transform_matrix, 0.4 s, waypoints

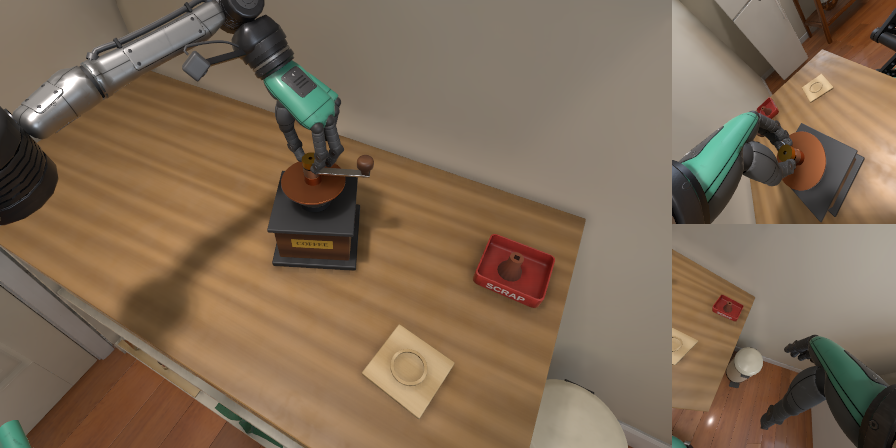R 441 -171 1131, 0 0 -100, 100 0 0, 96, tips 15 -12 123, 21 106 124, 4 106 125, -13 107 122, -28 104 102. L 565 369 1016, 1 1 -100, -18 98 1, 19, tips 15 -31 124, 24 -64 125, 5 -64 125, -10 -43 56, -22 -42 51. Base. Camera 270 3 1429, 43 46 -78, 70 -71 -3
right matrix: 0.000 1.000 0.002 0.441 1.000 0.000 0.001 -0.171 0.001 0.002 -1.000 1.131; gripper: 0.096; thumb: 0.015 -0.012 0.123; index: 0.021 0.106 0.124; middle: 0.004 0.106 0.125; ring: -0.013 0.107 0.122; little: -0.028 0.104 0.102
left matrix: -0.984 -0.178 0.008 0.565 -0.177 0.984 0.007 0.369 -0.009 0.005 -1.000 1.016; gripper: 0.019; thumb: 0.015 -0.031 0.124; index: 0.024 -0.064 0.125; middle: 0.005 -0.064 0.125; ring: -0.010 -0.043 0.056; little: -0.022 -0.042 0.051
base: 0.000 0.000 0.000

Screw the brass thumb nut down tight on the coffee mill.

right matrix: 0.000 1.000 0.001 0.441 1.000 0.000 0.001 -0.170 0.001 0.001 -1.000 1.131
left matrix: -0.998 0.057 0.000 0.565 0.057 0.998 0.002 0.369 0.001 0.002 -1.000 1.016; gripper: 0.004; thumb: 0.016 -0.056 0.114; index: 0.022 -0.050 0.120; middle: 0.005 -0.052 0.120; little: -0.021 -0.042 0.051
